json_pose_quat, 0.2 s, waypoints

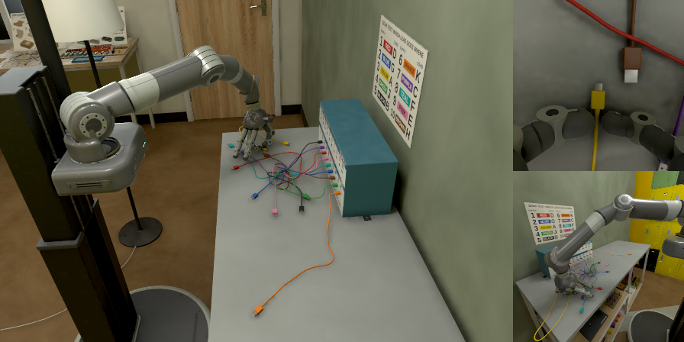R 544 487 5, 15 -21 -97, -76 -65 2, 6, tips 0 -16 157, 30 121 160, 0 13 159, -30 124 158. Base. Camera 510 -1015 893, 0 83 -55, 100 -4 -5
{"arm": {"position": [0.544, 0.487, 0.005], "rotation": [0.064, 0.902, -0.413, 0.112], "gripper": 0.006, "thumb": [0.000, -0.016, 0.157], "index": [0.030, 0.121, 0.160], "middle": [0.000, 0.013, 0.159], "ring": [-0.030, 0.124, 0.158]}, "base": [0.000, 0.000, 0.000]}

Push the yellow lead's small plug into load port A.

{"arm": {"position": [0.545, 0.487, 0.003], "rotation": [0.063, 0.902, -0.413, 0.112], "gripper": 0.007, "thumb": [0.000, -0.016, 0.158], "index": [0.030, 0.124, 0.157], "middle": [0.000, 0.014, 0.160], "ring": [-0.030, 0.124, 0.157]}}
